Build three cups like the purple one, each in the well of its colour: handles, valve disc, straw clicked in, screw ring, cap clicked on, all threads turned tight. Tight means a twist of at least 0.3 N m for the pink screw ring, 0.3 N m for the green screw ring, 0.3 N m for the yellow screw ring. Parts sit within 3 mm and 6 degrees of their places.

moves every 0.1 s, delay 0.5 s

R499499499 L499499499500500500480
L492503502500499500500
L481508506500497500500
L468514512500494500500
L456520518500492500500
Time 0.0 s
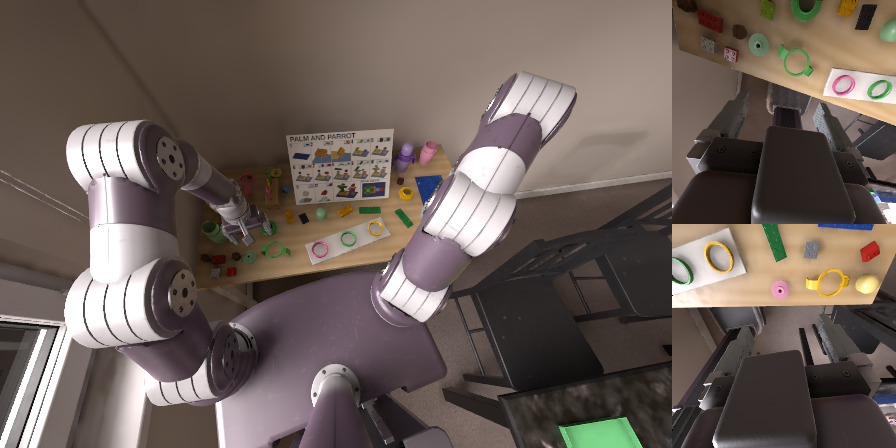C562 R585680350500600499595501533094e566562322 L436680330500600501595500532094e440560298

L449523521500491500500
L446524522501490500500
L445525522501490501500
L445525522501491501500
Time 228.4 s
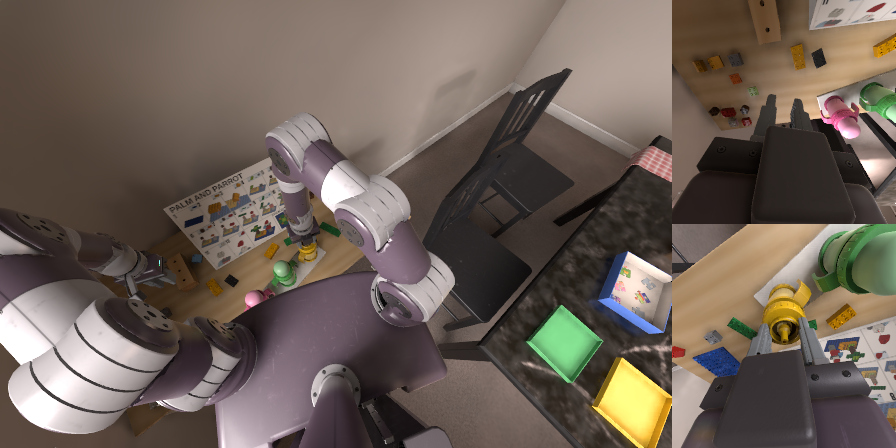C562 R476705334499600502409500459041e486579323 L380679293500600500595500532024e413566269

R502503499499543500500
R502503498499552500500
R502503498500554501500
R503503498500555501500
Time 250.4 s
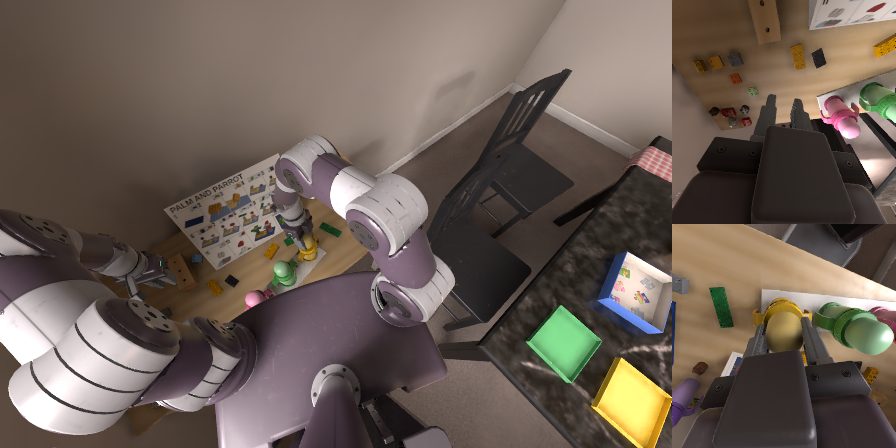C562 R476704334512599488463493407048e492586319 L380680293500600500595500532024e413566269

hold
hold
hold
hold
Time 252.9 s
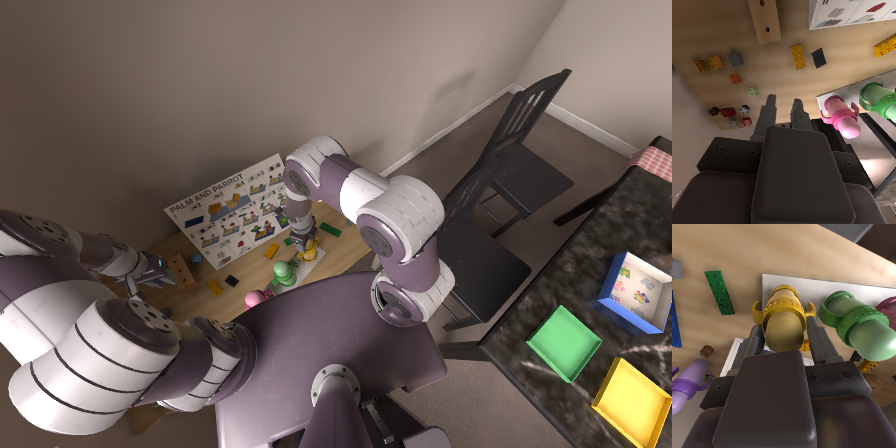C562 R475706335500600500464500407062e494584316 L380680293500600500595500532024e413566270

R519471504500507500500
R533476507500512500519
R546480510500516500500
R555483512500519500500
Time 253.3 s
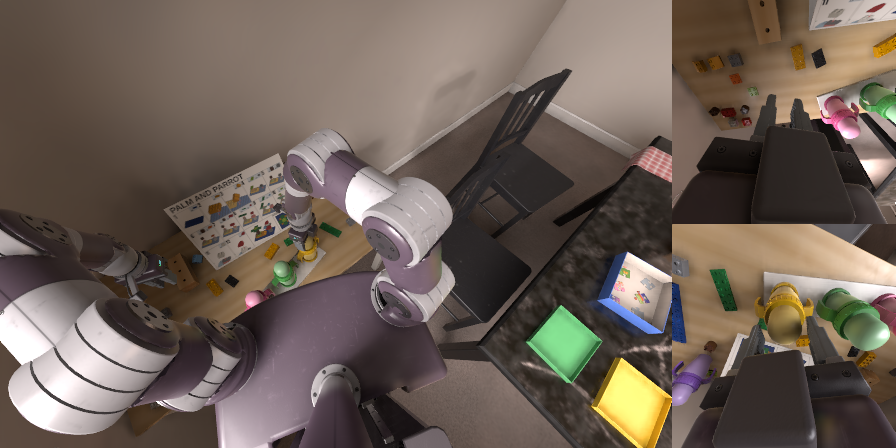C562 R476696335500600500463500407062e497577314 L380680293500600500595500532024e413566269

R558484513500521499500
R558485512499521499500
R556485512500520499500
R551486511500518499500e531490497
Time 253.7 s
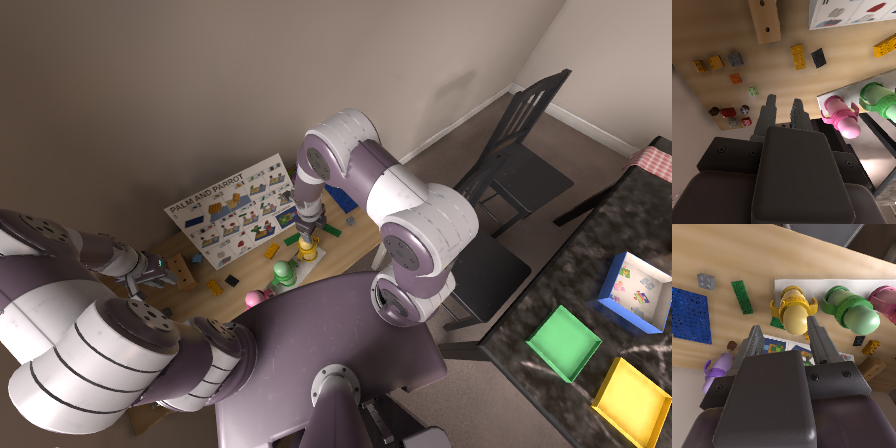C562 R491686338499600500446500416081e508567313 L380680293500600500595500532024e413566269

R541489508500515499500e523494496
R530492506500511498500e515497497
R516495503
R506498501
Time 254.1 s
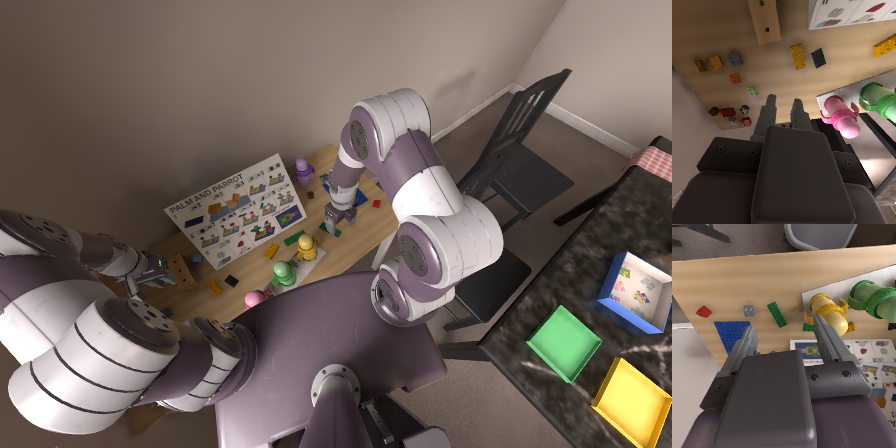C562 R514680344499600500424499435081e523561314 L379680293500600500595500532024e412566269

hold
R501500500500500500500
hold
hold
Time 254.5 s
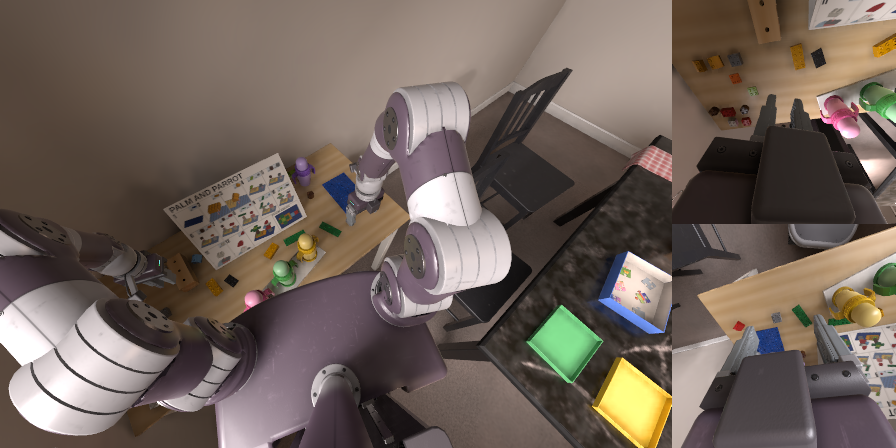C562 R523676346500600500416500445081e530558313 L379679293500600500595500532024e413566269

hold
hold
hold
hold
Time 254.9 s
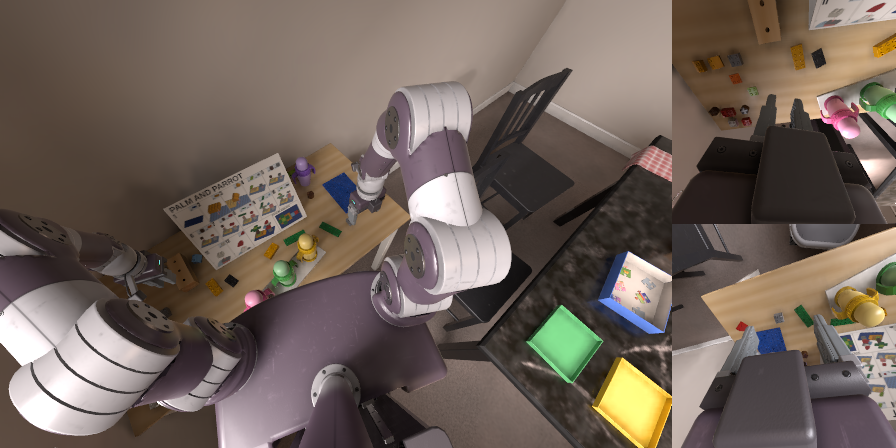C562 R524676346500600500416500445081e530558313 L379679293500600500595500532024e413566269

hold
hold
hold
hold
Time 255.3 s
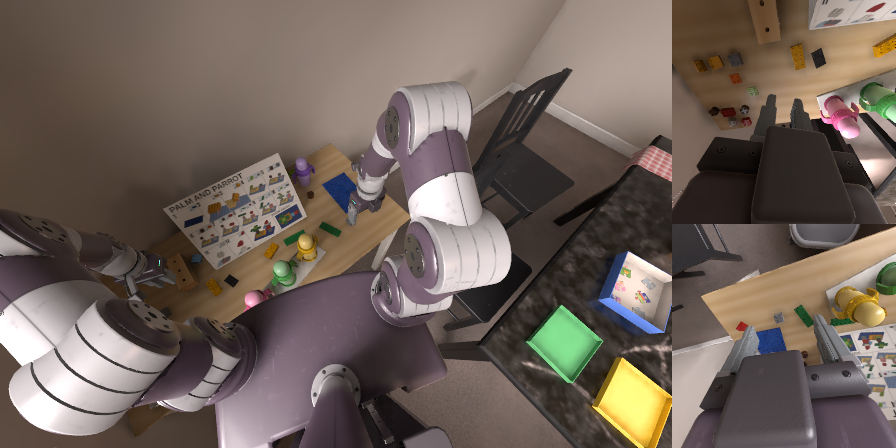C562 R524676346500600500416500445081e530558313 L379679293500600500595500532024e413566269

hold
hold
hold
hold
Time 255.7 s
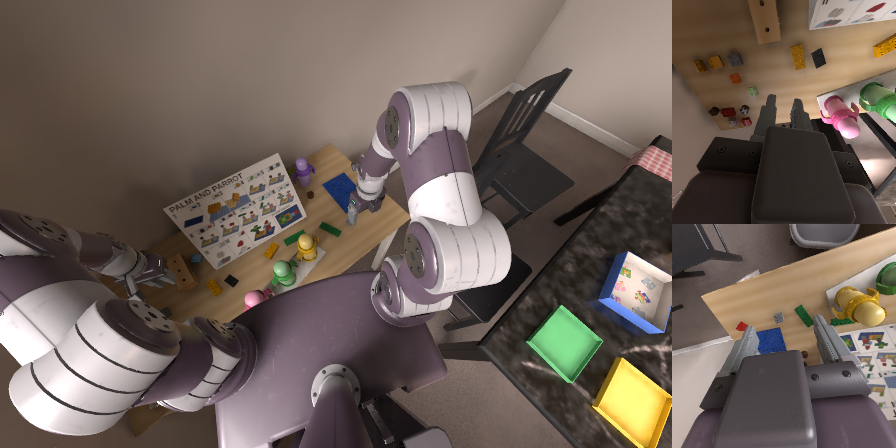C562 R524676346500600500416500445081e530558313 L379679293500600500595500532024e413566269

done
